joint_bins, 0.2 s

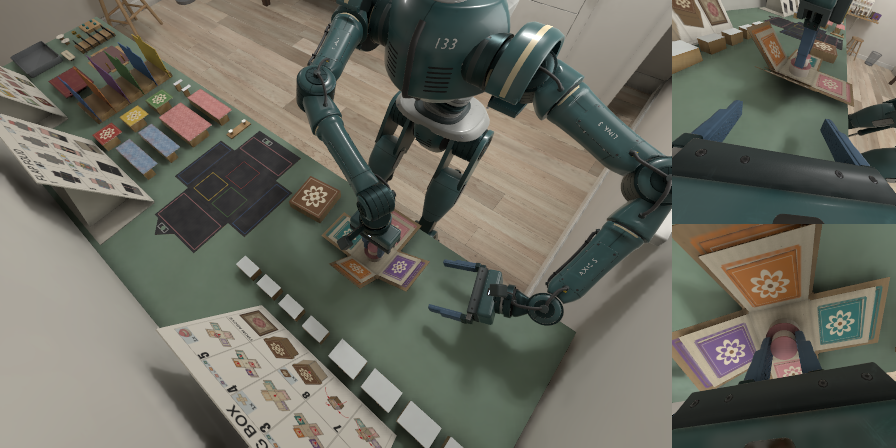R joints 88 -17 -104 54 -83 78 -112, 461 150 877, 0 1 -100, 3 -100 -1, 32. L joints 54 77 -85 84 -14 59 -114, 433 331 871, 27 -88 -38, -96 -29 0, 110. Torso joints 383. Base. Camera 753 365 1643, -32 -38 -87, -67 74 -8

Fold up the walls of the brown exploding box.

142 131 137 134 135 139 130 63 128 129 128 129 128 127 128 255 128 128 128 128
